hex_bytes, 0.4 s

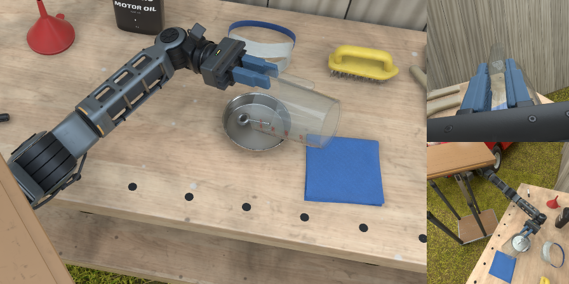R 129 831 638, 82 -27 -51, -53 0 -85, 22. Camera 1917, 3 86 51, 100 -3 0

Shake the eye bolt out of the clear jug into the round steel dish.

7F88057B480085D804FED
